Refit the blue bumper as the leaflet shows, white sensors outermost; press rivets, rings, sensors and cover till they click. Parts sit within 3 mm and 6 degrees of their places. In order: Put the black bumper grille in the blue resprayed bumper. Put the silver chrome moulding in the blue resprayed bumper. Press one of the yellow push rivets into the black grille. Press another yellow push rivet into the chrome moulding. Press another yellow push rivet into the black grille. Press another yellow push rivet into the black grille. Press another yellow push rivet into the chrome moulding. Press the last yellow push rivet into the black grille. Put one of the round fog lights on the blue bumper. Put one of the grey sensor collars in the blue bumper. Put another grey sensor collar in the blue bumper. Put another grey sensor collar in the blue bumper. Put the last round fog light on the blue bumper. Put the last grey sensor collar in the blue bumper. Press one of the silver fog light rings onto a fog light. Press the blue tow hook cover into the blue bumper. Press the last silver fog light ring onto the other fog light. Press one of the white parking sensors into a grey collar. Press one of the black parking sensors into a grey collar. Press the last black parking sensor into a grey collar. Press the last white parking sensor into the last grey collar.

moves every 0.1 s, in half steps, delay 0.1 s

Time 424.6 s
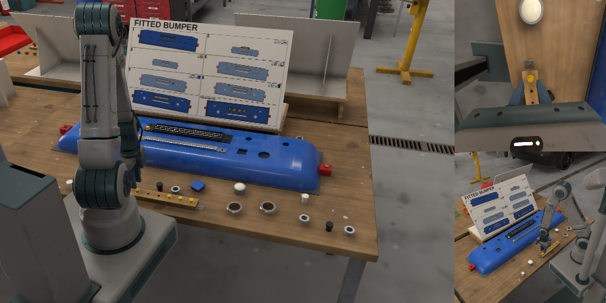C535 R422707506500600500525500597025e425564483

R500534500
R500522500
R500510500
hold
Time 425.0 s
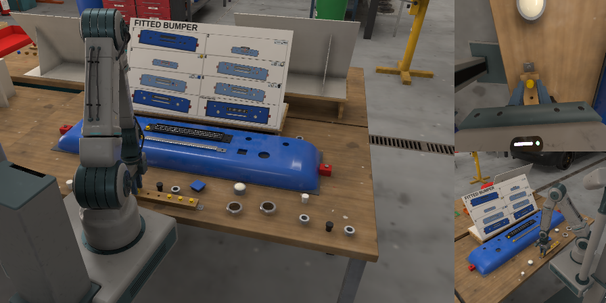C535 R422714506499600500525500597025e424569490

hold
hold
R501500498500500500474
hold
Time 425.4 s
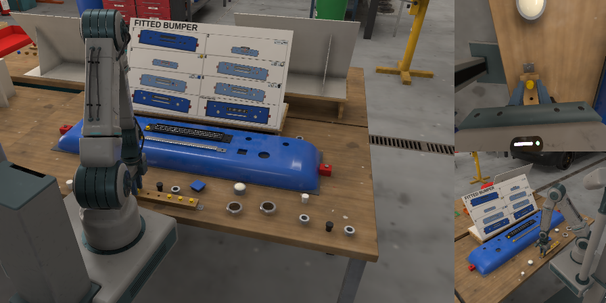C535 R422714506499600500525500597025e424569490

hold
hold
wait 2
R500488500
R499474502
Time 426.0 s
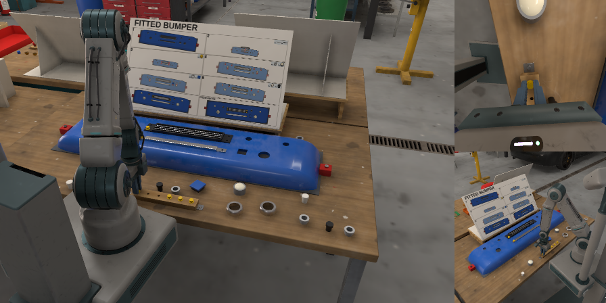C535 R422714506499600500525500597012e424569490

R501460507
R501452519
R499450546e500476463
R498456572
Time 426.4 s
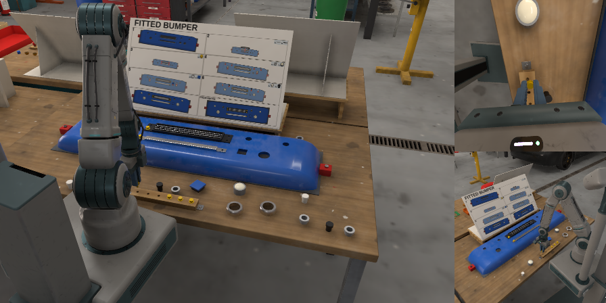C535 R423705508499600500525500597012e425564483

R498462593
R499466603
R499470607
R499474607
